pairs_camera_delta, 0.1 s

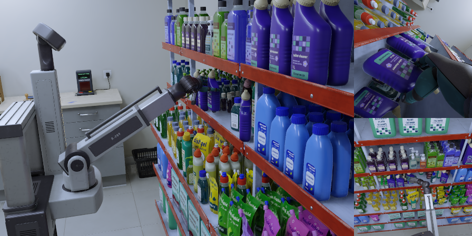R 185 -155 1845, 90 6 43, -41 -23 88, 83, tips 16 1 123, 22 99 120, 5 99 123, -12 101 120, -28 103 97. Base. Camera 832, -4 -96 -27

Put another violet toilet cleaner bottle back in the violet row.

position x=+23 y=+16 z=-9 rotation rx=+0.1 ry=+0.1 rz=-0.1 grip=-15 thumb thumb_x=-5 thumb_y=+34 thumb_z=-4 index index_x=-1 index_y=-14 index_z=+2 middle middle_x=+0 middle_y=-16 middle_z=+0 ring ring_x=+0 ring_y=-4 ring_z=+1 little little_x=+0 little_y=+0 little_z=+0 | base forward=+0 left=+0 turn_left=+0.0
